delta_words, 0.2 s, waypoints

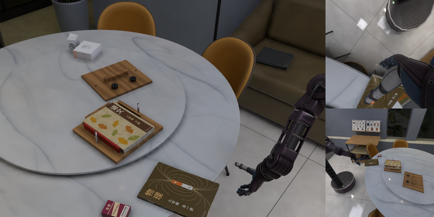R 295 958 789, -68 43 60, 25 90 -36, 81, tips 13 -10 103, 18 87 105, 3 89 105, -11 91 103, -23 88 86. Base. Camera 1020, 1 63 77, 100 -2 0

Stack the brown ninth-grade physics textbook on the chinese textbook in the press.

R left 30 up 14 near 17 tipaway 8 ccw 11 tipleft 6t500500500i500502499m500500500r500500500l500499500
